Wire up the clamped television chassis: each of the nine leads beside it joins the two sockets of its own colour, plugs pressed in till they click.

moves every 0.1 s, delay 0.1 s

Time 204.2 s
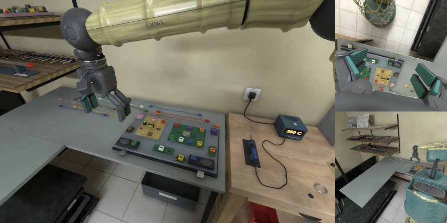C536 R454571342500600500406500533112e569499313 E519536

hold
B500500502
B500500507
B499500513
B498500520
R499500499 B498500527
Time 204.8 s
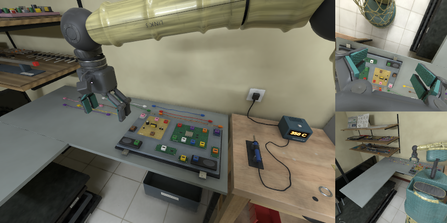C536 R454571342500600500406500533112e570499313 E519536

B498500534
R499500500 B498500540
B497500546
B496500551
B496500556
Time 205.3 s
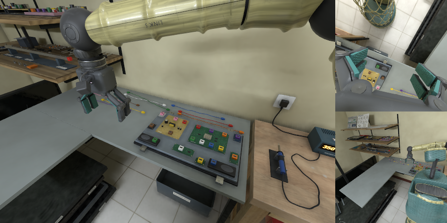C536 R454571342500600500406500533112e571499312 E519536

R499500500 B496500562
B496500566
R499500500 B496500570
B495500573
B495500576
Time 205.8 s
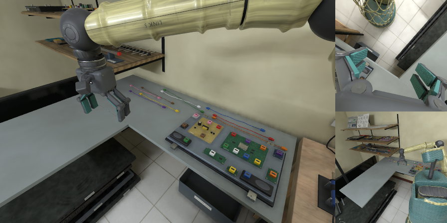C536 R454571342500600500406500533112e572499311 E519536

B495500580
B494500581
B494500582
B494500583
B494500584
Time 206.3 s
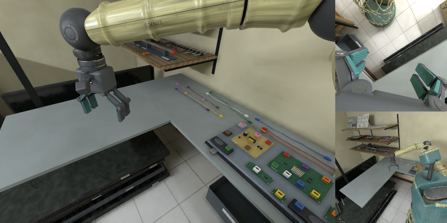C536 R454571342500600500406500533112e572499311 E519536

B495500584
B495500584
B494500581
B494500579
B495500578
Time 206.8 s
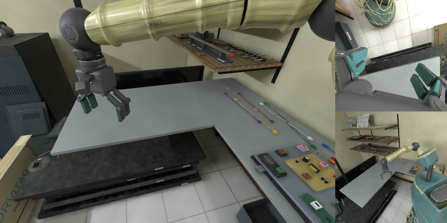C536 R454571342500600500406500533112e572499311 E519536

B495500574
B495500572
B495500567
B496500562
B496500558
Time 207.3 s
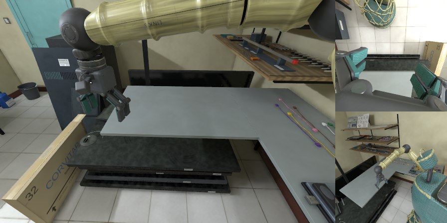C536 R454571342500600500406500533112e571499312 E519536

B496500553
B497500547
B497500541
R501500500 B497500535
R501500500 B498500529
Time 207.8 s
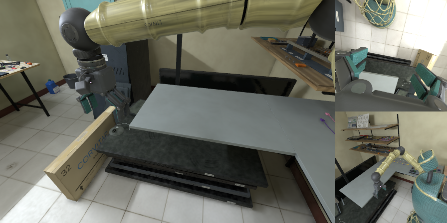C536 R454571342500600500406500533112e570499312 E519536

B499500522
R501500500 B499500515
R502500500 B499500509
hold
hold
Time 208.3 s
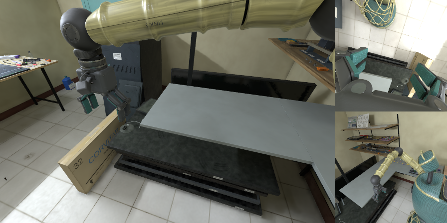C536 R454571342500600500406500533112e570499313 E519536

hold
B500500500
B504500504
B513500512
B524500521
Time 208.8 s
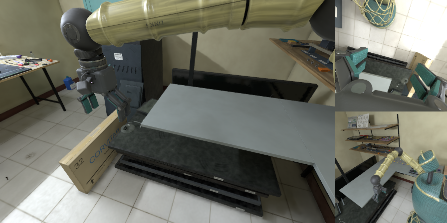C536 R454571342500600500406500533112e570499313 E519536

B533501529
R500501502 B542501538
B550502545
R499500501 B557502552
B562503556
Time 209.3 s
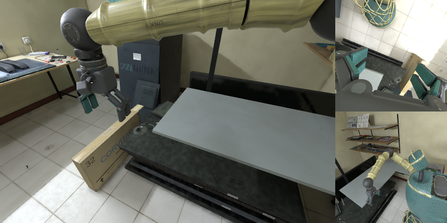C536 R454571342500600500406500533112e570499309 E519536

B564503559
B565504560
B565504560
B562503556
B557503551
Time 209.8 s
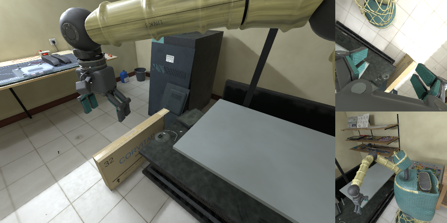C536 R454571342500600500406500533112e570499308 E519536

B551502547
B544502540
B535501533
B525501522
B515501513
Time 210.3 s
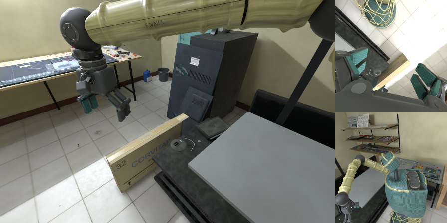C536 R454571342500600499406500533112e569499310 E519536

R501499498
B501500497
R500499498 B501500491
B502500486
B504500480
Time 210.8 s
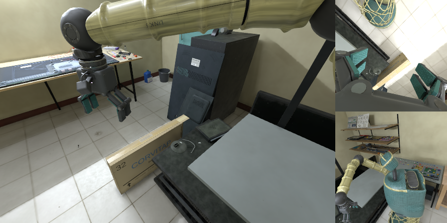C536 R454571342500600500406500533112e569499314 E519536

R501500500 B505500473
B506500467
B508500462
B509500457
B510500451
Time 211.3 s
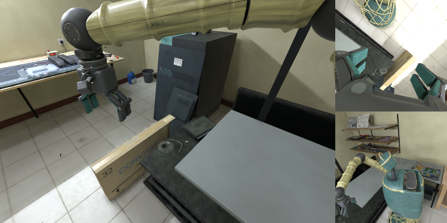C536 R454571342500600500406500533112e568499314 E519536

B511500446
B512500441
R501500500 B513500438
B514500434
B514499430
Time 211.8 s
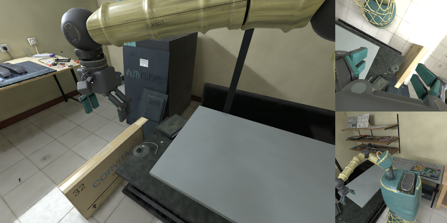C536 R455571342500600500406500533112e567499314 E519536

B515499426
R501499500 B516499423
B516499420
B516499418
B517499417
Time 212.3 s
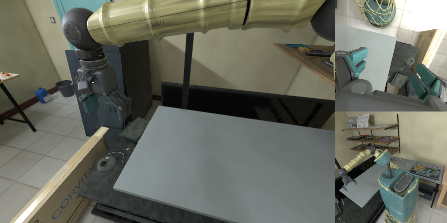C536 R455571342500600499406500533112e567499314 E519536

B518499416
B518499413
B517499412
B518498412
B518498413
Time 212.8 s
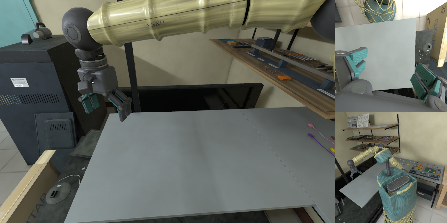C536 R455571342500600499406500533112e567499314 E519536

R500500500 B518498413
B517498416
B517498417
B517499420
B516499422
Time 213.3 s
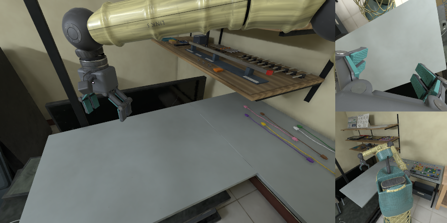C536 R455571342500600500406500533112e567499315 E519536

B515499424
B515499427
B515499431
B514499435
R499500500 B513499439
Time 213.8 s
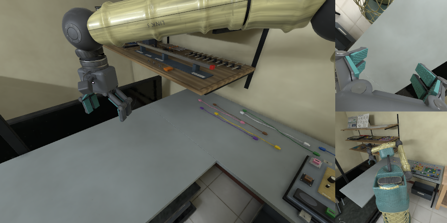C536 R455571342500600500406500533112e567499314 E519536

B512499443
B511499447
B510499453
B509499458
R499500499 B508499463
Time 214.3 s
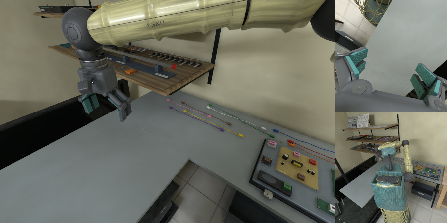C536 R455571342500600500406500533112e568499314 E519536

R499500499 B506499468
B505499473
B505499479
R499500500 B504499485
B502499490
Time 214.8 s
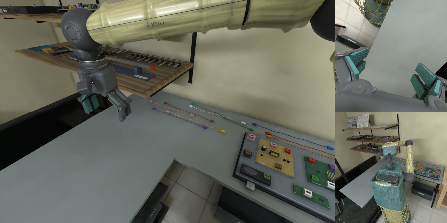C536 R454571342500600500406500533112e569499313 E519536

hold
hold
hold
hold
hold
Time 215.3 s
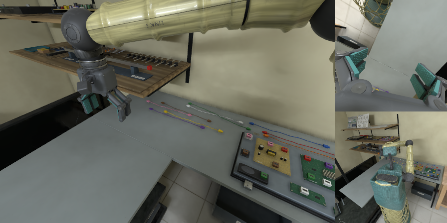C536 R454571342500600500406500533112e570499313 E519536

hold
B500500500 E499500
E484503
E455509
E423516
E402520
E401520
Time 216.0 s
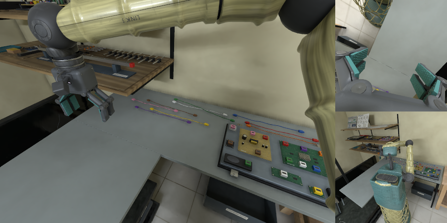C538 R437571334500600500402500518112e555498323 E510538

E419517
hold
hold
hold
hold
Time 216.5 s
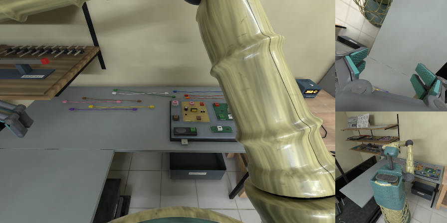C543 R401569302500600500402500479112e515496337 E488542

hold
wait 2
R510501511500503500460
R521501523500507500460
R532501534500510500460
R538502541500513500460
